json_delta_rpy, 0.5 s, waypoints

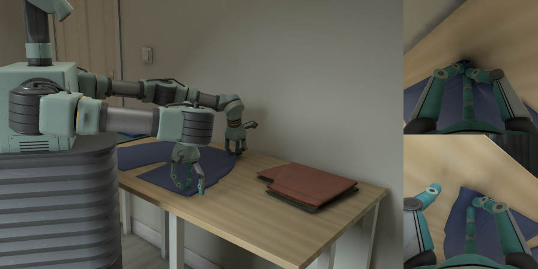R 437 32 29, 2 -3 -100, -58 82 -4, 45, tips 0 -67 147, 10 6 146, -11 6 146. L 718 364 18, 21 26 -94, 59 -81 -9, 7, tips 0 -2 139, 11 -12 148, -8 -14 147. Base. Camera 245 -1090 519, 20 94 -27, 98 -21 1

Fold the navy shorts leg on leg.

{"right": {"position": {"x": -5.6, "y": 16.6, "z": -0.4}, "rotation": {"roll": 2.1, "pitch": 1.5, "yaw": 0.1}, "thumb": {"thumb_x": 0.0, "thumb_y": -0.5, "thumb_z": -0.6}, "index": {"index_x": 0.0, "index_y": -0.1, "index_z": 0.0}, "middle": {"middle_x": 0.1, "middle_y": -0.1, "middle_z": 0.0}}, "left": {"position": {"x": -0.9, "y": 0.5, "z": -1.7}, "rotation": {"roll": -0.3, "pitch": 0.0, "yaw": -0.5}, "grip": 0.07, "thumb": {"thumb_x": 0.0, "thumb_y": -12.8, "thumb_z": -10.3}, "index": {"index_x": -1.6, "index_y": 5.8, "index_z": -1.4}, "middle": {"middle_x": -1.5, "middle_y": 8.1, "middle_z": 0.0}}, "base": {"forward": -0.4, "left": 0.3, "turn_left": 0.0}}
